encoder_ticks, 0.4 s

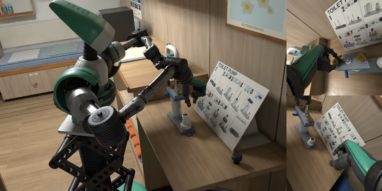R joints 95 60 -69 113 93 -70 3, 490 -142 1043, 0 -1 -100, 65 76 -1, 10, tips 15 29 124, 15 65 125, 7 43 74, -10 40 66, -22 39 59. L joints 114 56 -95 137 69 -106 116, 409 179 991, 0 -1 -100, -77 -64 1, 3, tips 3 -35 124, 27 -60 125, 7 -45 69, -10 -41 62, -21 -41 56. Torso joints 222. Base. Camera 434 -1132 1550, -13 90 -42, 99 9 -10
3132,2736,1261,3331,3111,1246,2083,10,15,29,124,15,65,125,7,43,74,-10,40,66,-22,39,59,3342,2682,971,3605,2829,838,3365,3,3,-35,124,27,-60,125,7,-45,69,-10,-41,62,-21,-41,56,222,0,0,2048

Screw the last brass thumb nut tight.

3132,2736,1261,3331,3112,1246,2084,10,15,29,124,15,65,125,6,44,74,-10,40,66,-22,39,59,3342,2683,970,3605,2828,838,3365,9,3,-30,123,28,-65,124,7,-45,68,-10,-41,61,-21,-41,55,222,0,0,2048
